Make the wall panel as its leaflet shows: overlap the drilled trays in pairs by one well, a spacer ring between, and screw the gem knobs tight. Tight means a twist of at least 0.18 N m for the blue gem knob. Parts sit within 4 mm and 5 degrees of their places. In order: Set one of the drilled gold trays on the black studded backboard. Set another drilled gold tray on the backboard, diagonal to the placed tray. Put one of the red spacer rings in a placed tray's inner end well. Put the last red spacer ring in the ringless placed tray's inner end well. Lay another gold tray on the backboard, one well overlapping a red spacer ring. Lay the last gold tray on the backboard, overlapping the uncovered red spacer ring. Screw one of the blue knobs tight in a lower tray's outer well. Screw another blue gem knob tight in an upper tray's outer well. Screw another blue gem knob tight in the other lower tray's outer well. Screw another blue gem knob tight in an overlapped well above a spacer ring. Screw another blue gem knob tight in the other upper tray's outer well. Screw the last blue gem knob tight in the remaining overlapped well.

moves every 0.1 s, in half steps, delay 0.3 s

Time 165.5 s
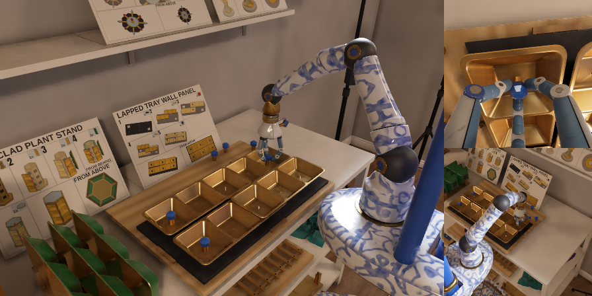C530 R547682553501600493517493402024t500481646i518510646m482510646e603574522

R503502499500616500500
R503502499498616499500
R503502499498616499500
R503502499500616500500
R503502499500616500500
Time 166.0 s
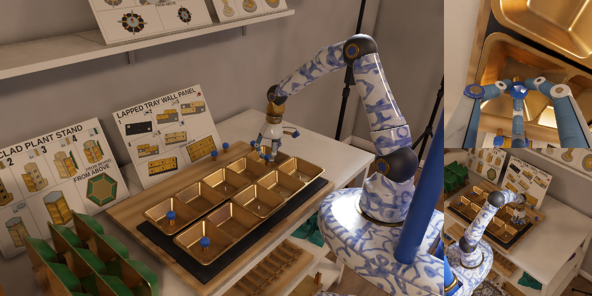C530 R547682552494600496416493446024t500481646i518510646m482510646e600569514

R503502499500616500500
R501502498500616500500
R501502498500616500500
R501502498500616500500i482490491
R501502498500614500500
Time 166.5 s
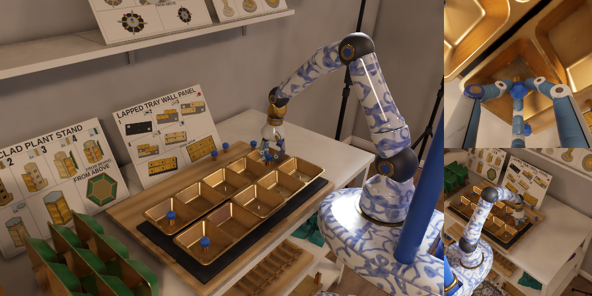C530 R547682552494600503412493547024t500481646i518510646m483511646e594566506

R500502500500616500500
R500502500500616500500
R500502500500616500500
R500504500500616500500
R499504502500616500500
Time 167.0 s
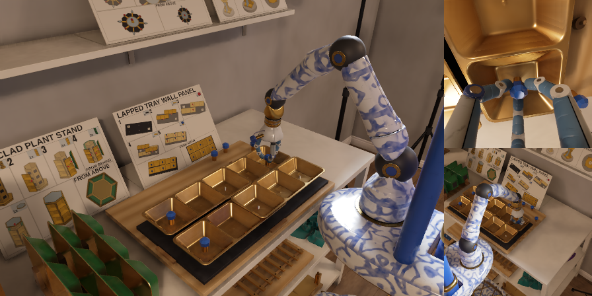C530 R547682552499600507498493600024t500481646i518510646m483510646e585567498

R499504502498616499500
R499502502498616499500
R501504503500616500500
R501504503500614500500
R501504503500616500500
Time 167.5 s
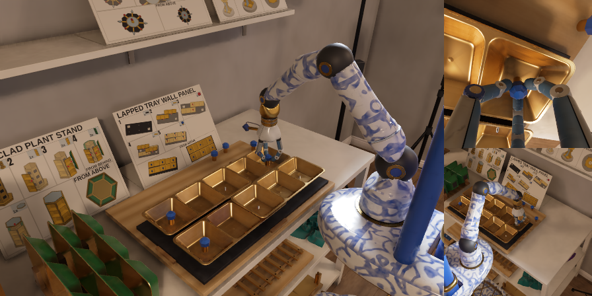C530 R546682552506600503586493550024t500481646i518510646m483510646e576570493

R501504503499616497500
R501504503498616499500
R503504504500614500500
R503504504500598500500
R503504504500578500500e473524487
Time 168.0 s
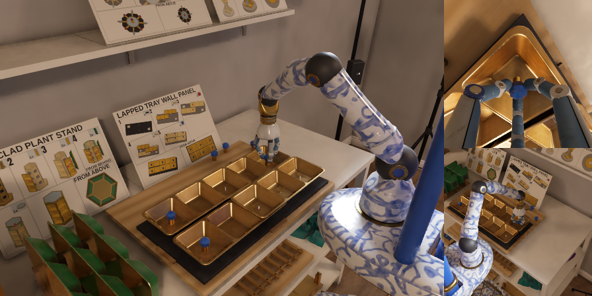C530 R546682552506600496586493449024t500481646i518510646m482510646e568576490

R501502503500546500500
R501502503500518500500
hold
hold
R500500500
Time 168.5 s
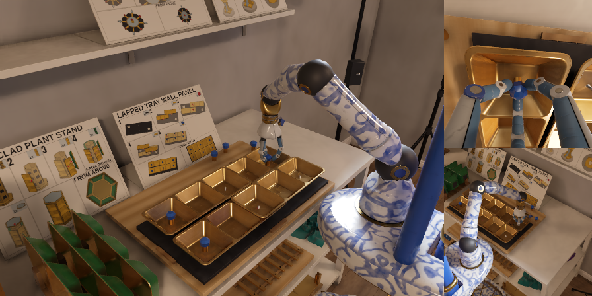C530 R546682552502600494535493406024t500481646i517510646m482510646e563580487

hold
Ri484489491m518490491
hold
Rt500512495i485490492m516491492
R501502503500498500500t500505498i493496497m507495497
R501502503500496500500t500499500i500500501m500499500
R501504503500494500500i501500500m499500500
R502504501500494500500t500498500i502500500m499501500
R502502501501476498500t500498500i502500500m499501500
R500500500503448499500t500496500i503502500m498502500
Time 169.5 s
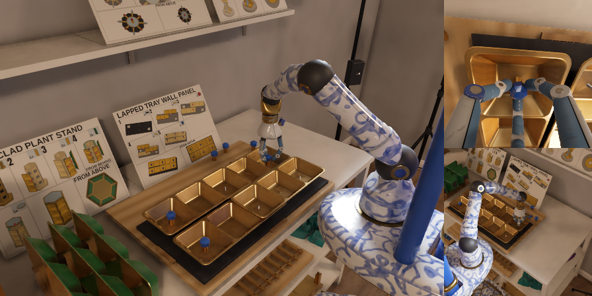C530 R547682552502600493535493407026t500480646i518511647m481511647e563580487

R501500498502418501500t500495500i504502500m497503499
R501500498501398503500
R501498498503386504500t500497500m499501500
R499500497503384504500
R501498498501382503500
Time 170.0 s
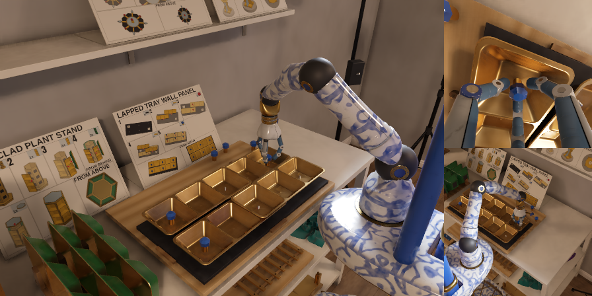C530 R547682553504600495559494420033t500477647i520512647m478512647e565578488

R500500500501382503500
R500498500498382504500
R500498500498382504500
R502500501498384504500
R502500501499384502500
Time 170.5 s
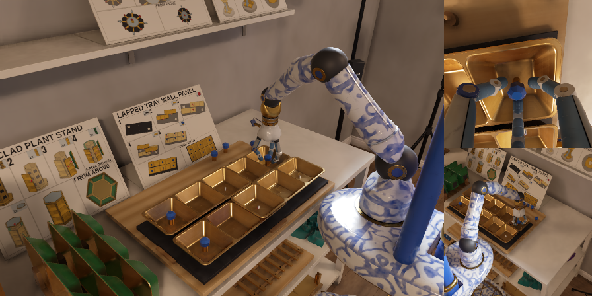C530 R547682553503600501597497523038t500473647i523513647m476514647e573572492

R502500501497382501500
R500498500498382499500
R500498500500382500500
R500500500500384500500
R500500500500382500500
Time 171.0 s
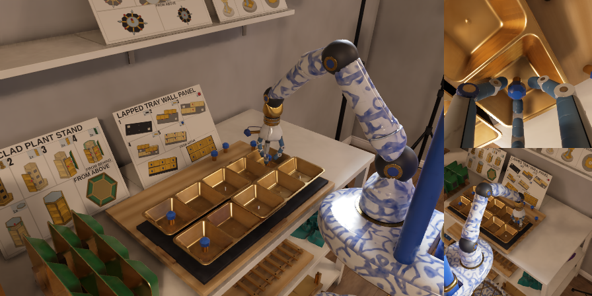C530 R547682553500600501525499597038t500473647i523513647m476514647e581569499

R500500500500382500500
R500500500500384500500
R500500500500382500500
R500500500500382500500
R500500500500384500500
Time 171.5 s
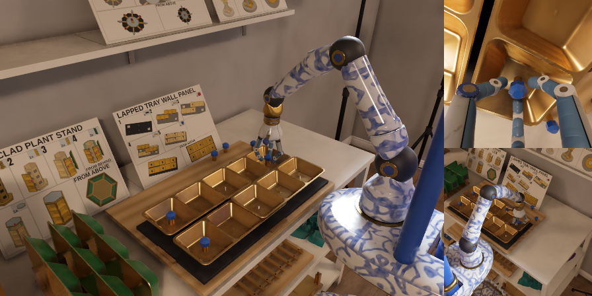C530 R547682553500600500426500567038t500473647i523513647m476514647e588568504

R500500500500384500500
R501500498500382500500
R501500498500382500500
R500498500500382500500
R500498500500382500500
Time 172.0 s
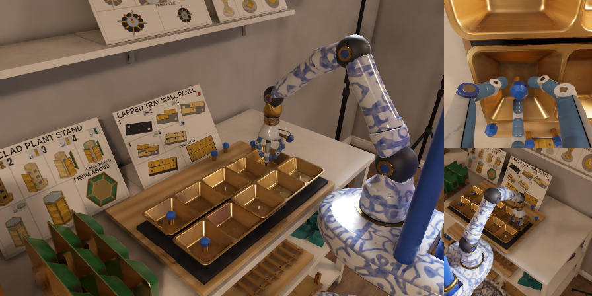C530 R547682553500600500406500465038t500473647i523513647m476514647e594569510

R500500500500382500500
R502500501500382500500
R500500500502384501500
R500500500502384501500e519506516
R501500498500384500500
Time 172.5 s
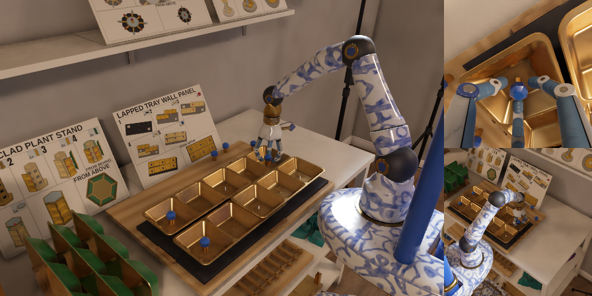C530 R547682553501600499488499401038t500473647i523513647m476514647e600570516

R501500498500396500500e528516529
R500500500500416500500e543528545
R500500500500448500500e541530544
R501500503499478502500
R500500500
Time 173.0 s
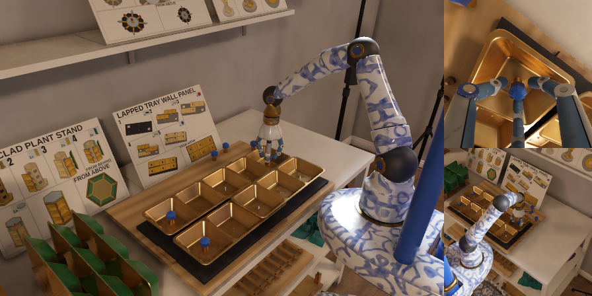C530 R547682552501600500575499434038t500473647i523513647m476514647e606573522

hold
Rt500501500i499499500m502499500
R500500500500504500500t500505500i495497500m505497500
Re505504504
R501500498500506500500t500505500i495497500m505497500
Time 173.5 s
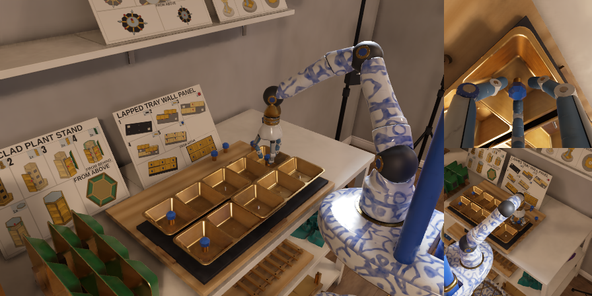C530 R547682553500600500592500461038t500473647i523513647m476514647e611577528

R501500498500506500500t500505500i495497500m505497500e507506508
R499498497500506500500t500501500i495497500m501500500e506506507
R499500497500506500500t500502499i496498498m503498498
R499500497500524500500t500509496i489494494m511493494
R498500499500552500500t500515493i482491489m518489490
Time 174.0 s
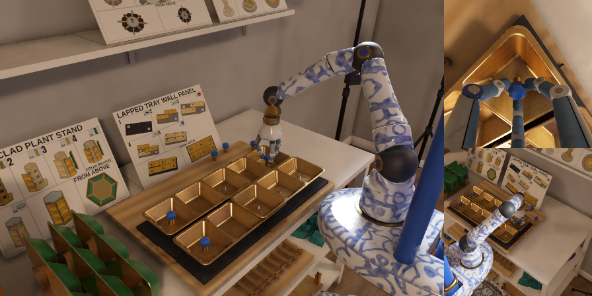C530 R547682552500600500590500457027t500478647i518510648m481511648e612578529

R500500500500582500500t500517492i478489487m519488489
R500498500500604500500m519487489
R500498500500614500500
R500498500498620499500
R500498500498620499500
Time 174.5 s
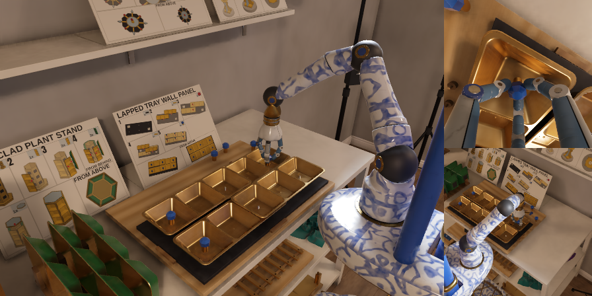C530 R547683552500600500562500421024t500479646i517509646m483510646e610576527

R500498500500620500500
R500498500500618500500
R500498500498618499500
R500498500498618499500
R502498501500618500500
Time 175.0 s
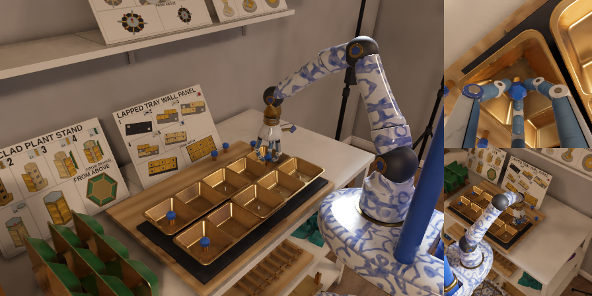C530 R547683552500600500458500409024t500479646i517509646m483510646e604572520

R502498501500620500500
R502498501498618499500
R502498501498618499500
R502498501498618499500
R503498499500618500500
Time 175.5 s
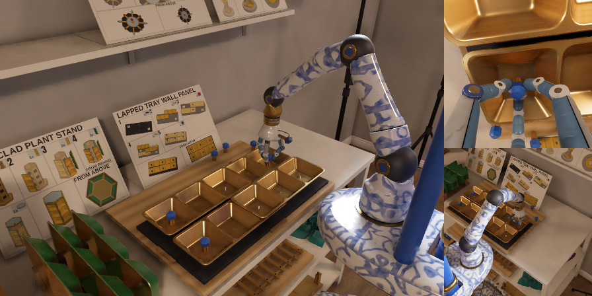C530 R547683552499600500400499496024t500480646i517509646m483511646e597569513

R503498499500618500500
R503498499500620500500
R501498498498620499500i478489488m518486489
R501498498498620499500
R501500498500618500500
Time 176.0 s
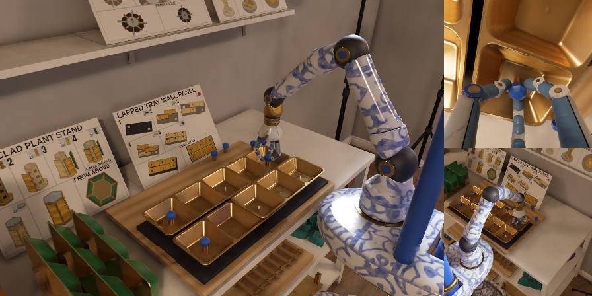C530 R547683552499600500451499587024t500480646i517509646m483511646e591568507

R501500498500618500500
R501498498500618500500
R501500498500618500500
R501500498500618500500
R501500498500618500500
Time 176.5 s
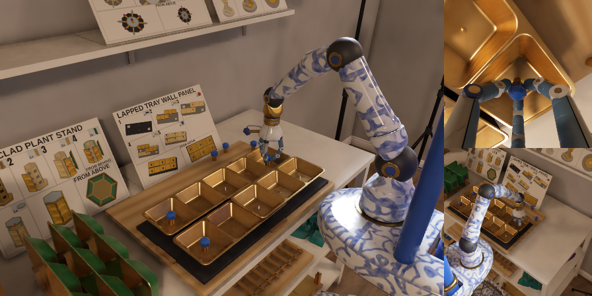C530 R547683552499600500555500583024t500480646i517510647m483510646e585568501

R501500498500620500500
R501500498500618500500
R500500500500618500500
R500500500500618500500
R500500500498618499500
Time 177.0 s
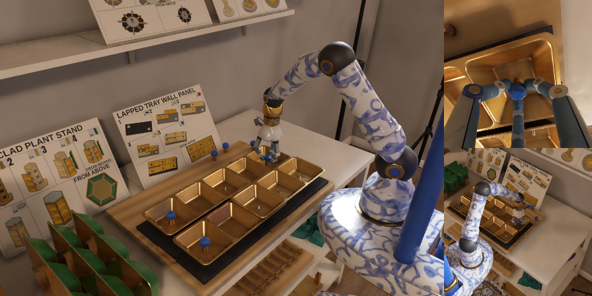C530 R547683552500600501599500488024t500479646i517509647m483510646e578570495

R500500500498606499500e461524470
R502502501501586498500e437544450
R500500500501554498500e439544451
R499498502502520501500
hold
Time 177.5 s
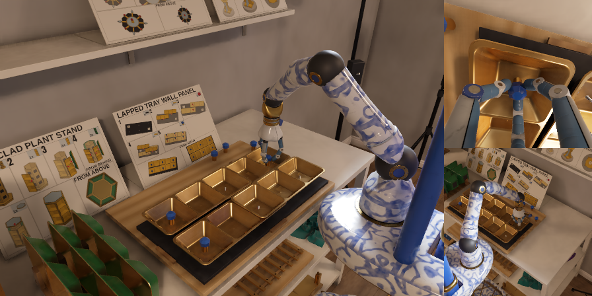C530 R547683552501600499541499409024t500479646i516510646m483510646e569574489

hold
R499500502501496498500t500510496i486492493m512490494e492508494
R499500502500494500500t500502499i496498499m503498499e488512492
R499500502500494500500t500499500i501500500m499500500e490510493
R499500502500488500500t500499500i501500500m499501500e493506497
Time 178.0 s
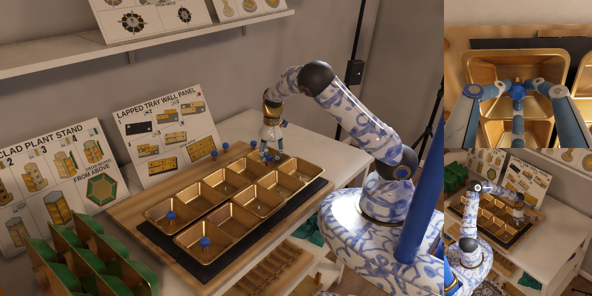C530 R547683552500600500525500403024t500480646i516510647m482510646e562579483

R499500502500466500500t500498500i501500500m499501500
R500500500500438500500t500497500i501500500m498501500
R502500501500410500500t500495500i505502499m496502500
R500500500501390498500t500497500i506502498
R500500500500382500500t500498500i504502499e538472527
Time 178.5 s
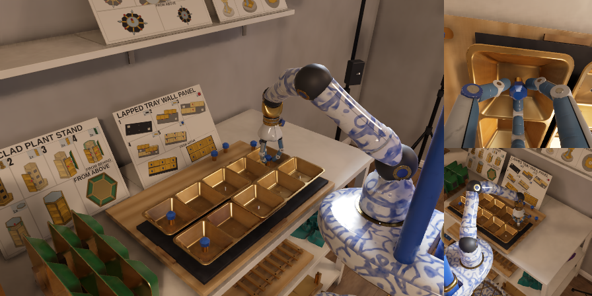C530 R546683552500600500543500410029t500477646i519512648m480512647e560581482

R500498500500380500500
R502498501500380500500
R500498500500380500500
R500500500500380500500
R500500500500382500500
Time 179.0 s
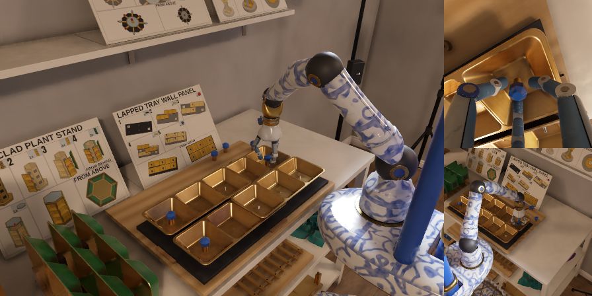C530 R547683552501600501599499490038t500473646i524514646m477513647e568575488

R500500500500382500500
R501498498500380500500
R502498501499380502500
R500500500500380500500
R500500500500382500500
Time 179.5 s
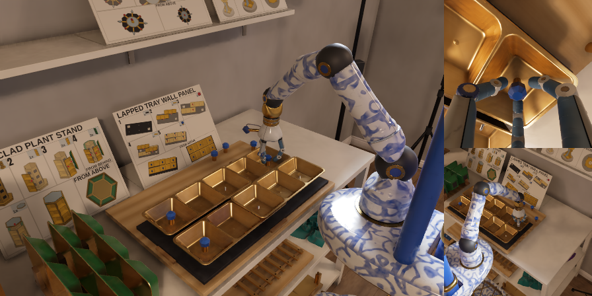C530 R547683552500600501553499585038t500473646i524514646m477513647e576571494

R500498500500382500500
R500498500500382500500
R500500500500382500500
R500500500500380500500
R500500500500380500500
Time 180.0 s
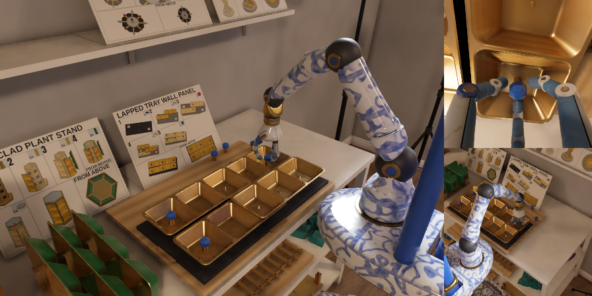C530 R547683552499600500448499586038t500473646i524514646m477513647e584569500

R500500500500380500500
R500500500500380500500
R500500500501382498500
R500500500501382498500
R500500500500382500500e516502517
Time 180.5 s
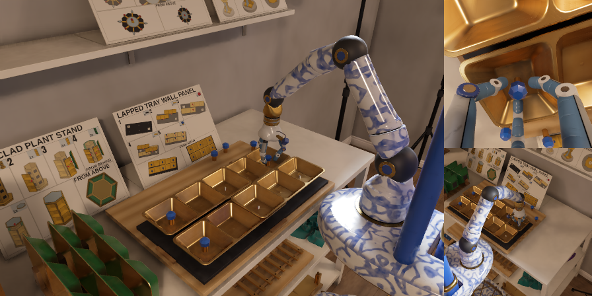C530 R547683552499600500400499503038t500473646i524514646m477513647e590568506

R502500501500380500500
R501498498500380500500
R501498498500382500500
R500500500500382500500
R500500500500380500500
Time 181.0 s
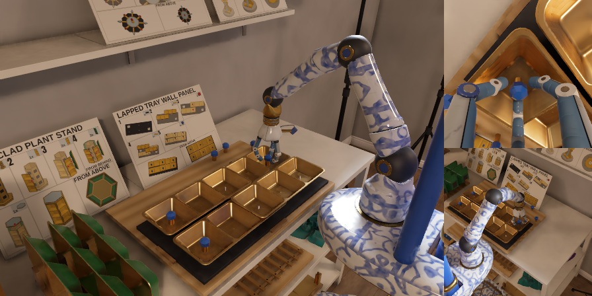C530 R547683552501600500463500407038t500473646i524514646m477513647e595569512

R500500500500380500500
R502500501499384502500e536514532
R501500498499400502500e547524546
R501500498500424500500e561540562
R500500500502458501500e548536549
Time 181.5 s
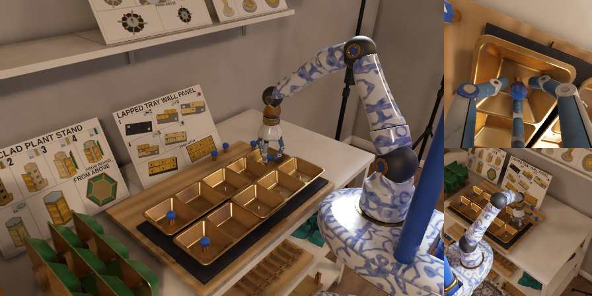C530 R547683552501600500566499425038t500473646i524514646m477513647e601571518

hold
R500500500
hold
Rt500502500i498499500m503498499
Rt500504500i497498500m505497499
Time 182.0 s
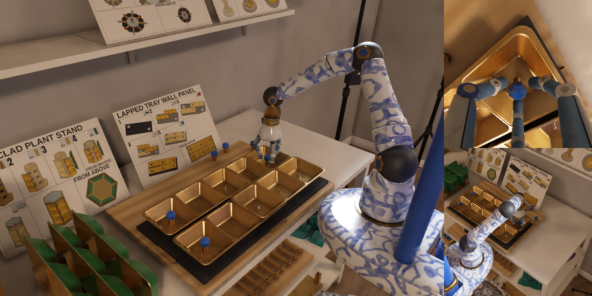C530 R547683552501600501593500463038t500473646i524514646m477513647e612578529

R501500498500504500500t500504500i497498500e507506508
R500500500500506500500t500504500i497498500m504498500e510510511
R500500500499506502500t500504500i496498500m504498500e507508508
R500500500500506500500t500505500m499500500e503504504
R500500500498510499500t500499500i496498500m499500500
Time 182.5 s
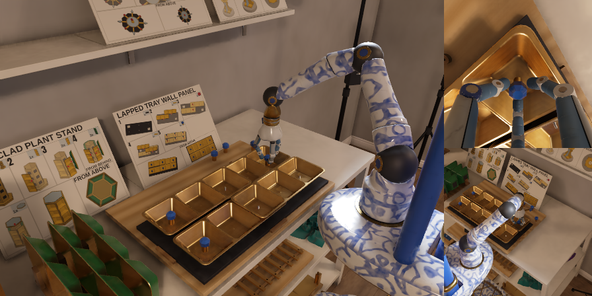C530 R547683552501600501592500461030t500477646i521512646m481511646e613579529

R500500500498532499500t500503498i497498498m505497498
R501500498500558500500t500509496i490494495m513492494
R501500498500586500500t500514494i486493492m518489491
R500500500500606500500i485494493m515490492
R500498500500614500500t500514494i483493492m516489491e469476468
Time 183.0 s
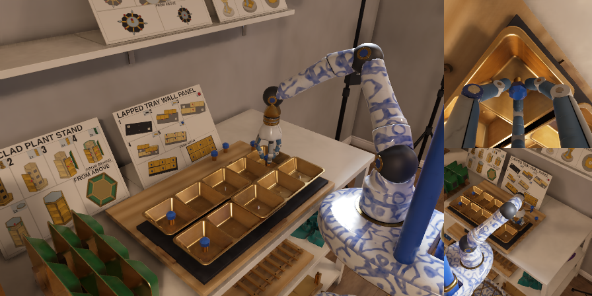C530 R547683552501600500583500445027t500478646i518510646m482511647e613579530

R500498500500616500500t500515493i482492491m518488490
R500498500498616499500t500516493i481492490m519487489
R500498500498616499500
R500498500500614500500
R501498498500614500500
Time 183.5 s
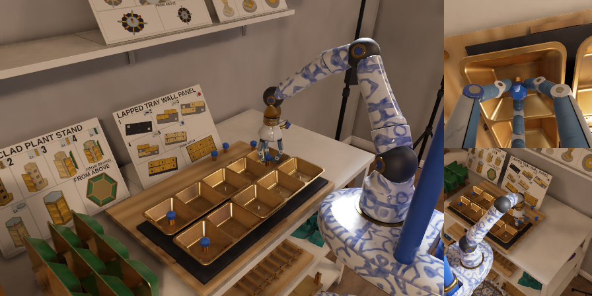C530 R547683552500600500499500400024t500480646i518509646m483511646e606574523

R500498500498616499500
R500498500498616499500
R500498500500616500500
R500500500500616500500
R500498500498616499500
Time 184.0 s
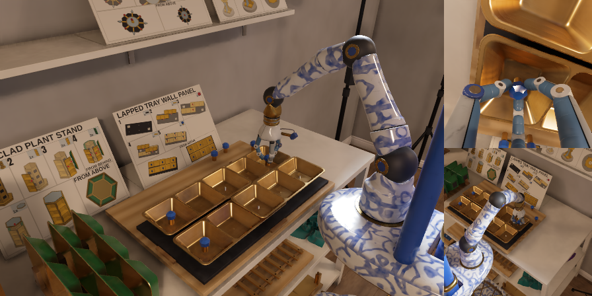C530 R547683552500600499417499444024t500480646i518510646m483511646e600570516

R500498500498616499500
R500500500500616500500
R500500500500614500500
R500498500500614500500
R500498500500616500500
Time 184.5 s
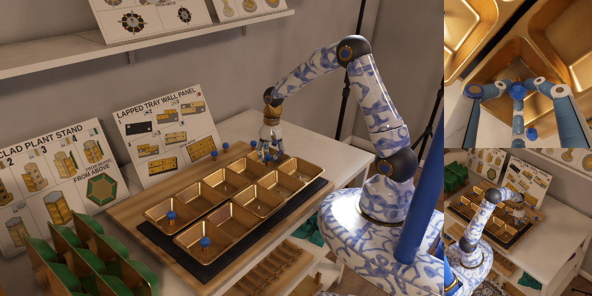C530 R547683552500600500416500555024t500480646i518510646m483511646e594569510

R500500500500616500500
R500500500500616500500i480492490m519486489
R500498500500616500500
R500500500500616500500
R500500500500616500500
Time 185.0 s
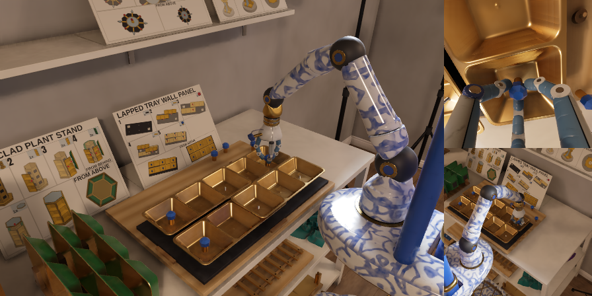C530 R547683552500600500508500600024t500480646i518510646m483511646e588568504

R500500500500612500500
R500500500500596500500
R500500500500578500500
R500500500500568500500
R500500500500564500500
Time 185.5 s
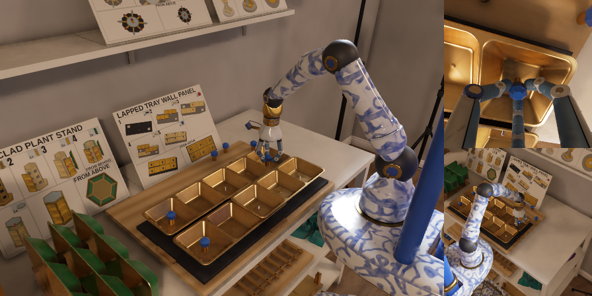C530 R547683552500600500590500543024t500480646i517510646m483510646e581569499

R500500500500562500500t500510495i486497494m513489492e491502491
R500500500501562498500t500512494i483496492m514487491
R500500500501562498500t500514494i481496491m515485490
R502500501500562500500t500515493i478495490m517483489
R502500501500564500500
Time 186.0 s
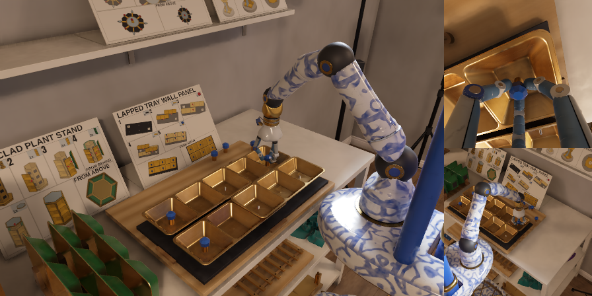C530 R546683552500600500598500482024t500480646i518509646m484512646e578570496

R502500501500560500500i477496490m516482489
R502500501500546500500i477498490m515481489
R500500500500496500500
Ri475500490m513479489
hold
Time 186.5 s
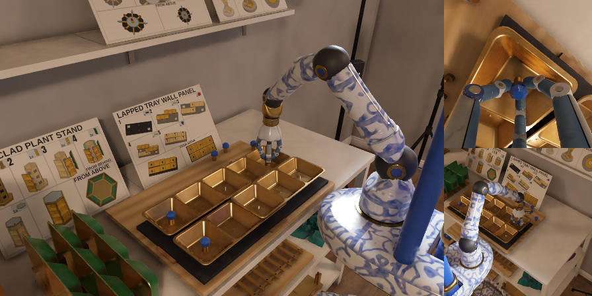C530 R546683552500600500575500434024t500480646i520507646m486513646e574572493

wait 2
Rt500513494i479499491m513482490
Rt500505498i492499497m506493497
Rt500499500i501500500m500500501
Rt500499500i501501500m499500500
Rt500498500i501501500m498500500
Rt500498500i501502500m498500500
Rt500496500i503503500m495502500
Rt500495500i504505500m493502500
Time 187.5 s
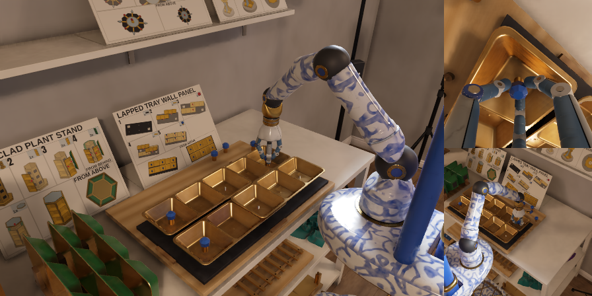C530 R546683552500600500579500439028t500478646i521508646m484514647e574572493

Ri503504500m494501499
Rt500497500m496500500
R500498500
R500484500i500501500
R500466500
R494446504m500499500
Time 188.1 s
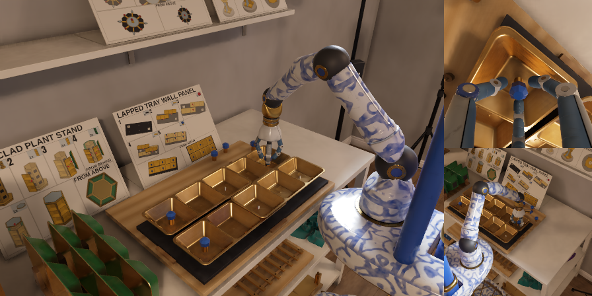C530 R546683552500600500579500438040t500472646i525513646m476515646e574572493

R485436513500498500500
R478450518500470500500
R475472519501434498500
R469488523499412497500
R463494527499404497500
